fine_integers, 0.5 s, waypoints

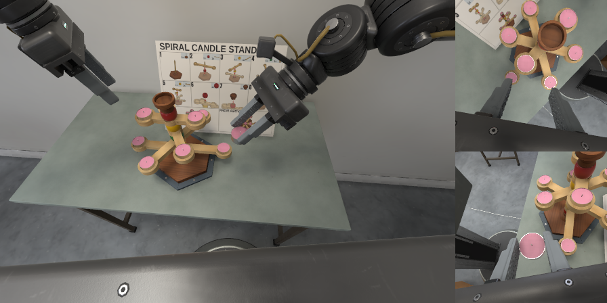R 364 -47 992, -16 68 -71, 97 22 0, 36. L 443 216 1049, 10 -24 -97, -93 -37 0, 56. Base. Head -4 55. Camera 122 -4 1269, 57 -3 -82, -6 -100 0
36426,-4690,99159,-15323,-19231,-6238,3615,44254,21560,104948,24669,-16692,3280,5589,0,0,0,-614,9669

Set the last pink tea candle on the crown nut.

42618,6773,105576,-19051,-16491,-7801,20,44256,21561,104924,24657,-16691,3262,5589,-8,-1,4,-584,9657
